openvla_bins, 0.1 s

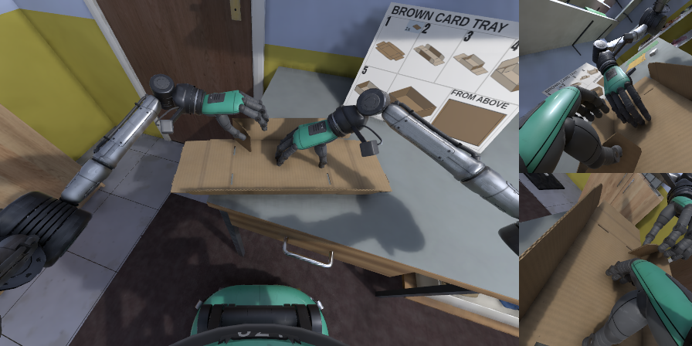R 114 -28 532, -4 56 83, -100 -9 2, 96, tips 15 -12 122, 21 106 124, 4 106 126, -13 107 121, -28 104 102. L -19 -112 504, 59 47 66, -81 31 50, 55, tips 15 -12 124, 21 -82 125, 4 -82 125, -13 -83 122, -28 -84 109. Base. Head 0 44. Camera 1218, 0 -57 -82

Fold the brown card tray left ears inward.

128 128 128 128 128 128 235 128 128 128 128 128 128 128 128 127 128 128 128 128 128 128 122 129 127 128 128 128 147 128 128 128 128 128 128 128 128 128 128 128 128 128 128 128 128 128 128 128 128
